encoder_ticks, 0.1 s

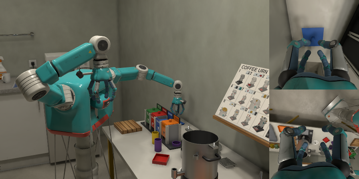R joints 110 99 -69 111 125 -114 -45, 312 -392 478, 0 0 -100, 0 100 0, 60, tips 0 -37 123, 36 0 123, 0 36 123, -36 0 123. L joints 57 78 -78 59 -76 69 -100, 458 621 91, 0 -1 -100, -2 -100 1, 32, tips 0 23 123, 22 0 123, 0 -22 123, -23 0 123. Torso joints 453. Base. Camera 770 -1399 784, -30 92 -24, 95 30 -2
3304,3171,1264,3312,3468,749,1531,60,0,-37,123,36,0,123,0,36,123,-36,0,123,2700,2931,1166,2720,1179,2830,909,32,0,23,123,22,0,123,0,-22,123,-23,0,123,453,0,0,2048

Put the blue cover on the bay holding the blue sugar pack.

3304,3171,1264,3312,3468,749,1530,60,0,-37,124,37,0,123,0,37,123,-36,0,123,2696,2924,1165,2709,1180,2826,917,32,0,23,123,22,0,123,0,-22,123,-23,0,123,453,0,0,2048
